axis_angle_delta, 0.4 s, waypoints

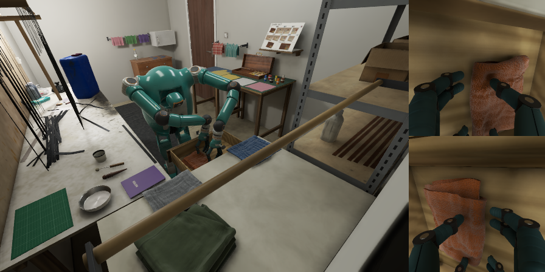R 352 90 746, 13 -29 -95, -24 92 -32, 44, tips 0 -31 146, 12 30 147, -12 30 147. L 473 116 747, 13 -28 -95, 12 -95 29, 44, tips 0 31 146, 12 -30 147, -12 -30 147. Base. Camera 1307 -341 1554, -76 36 -54, 46 88 -5

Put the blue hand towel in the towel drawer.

right position: -0.4 2.8 11.1; rotation: 0.99 0.13 0.03 11.3; gripper: 4.6; thumb: 0.0 -0.1 0.0; middle: 0.0 0.1 0.0
left position: -0.3 2.7 11.1; rotation: 0.99 0.12 0.08 11.5; gripper: 4.5; thumb: 0.0 0.0 0.0; index: 0.0 0.0 0.0; middle: 0.0 -0.1 0.0
base: 0.0 0.0 0.0
